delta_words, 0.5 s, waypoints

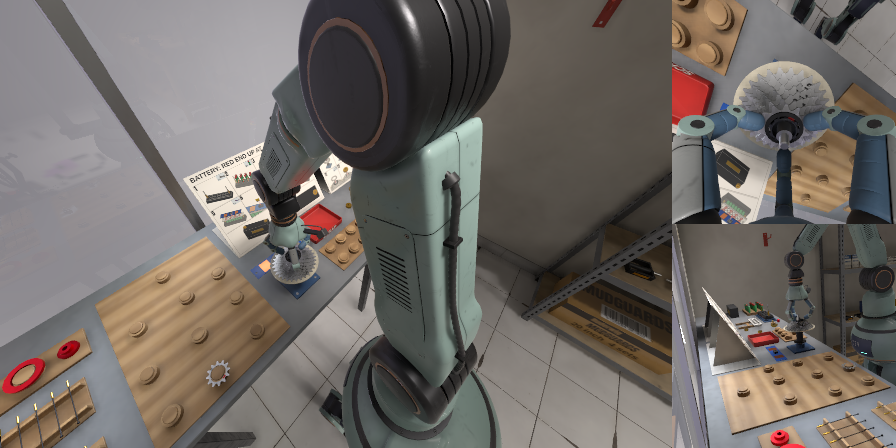R -120 542 369, 0 100 -1, -66 -1 -75, 47, tips 0 -31 133, 27 16 132, -27 16 132. Base. Camera 673, 0 74 67, 100 0 0

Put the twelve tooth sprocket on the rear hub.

R up 48 close 1t500501500i500500500m500500500 B500500500
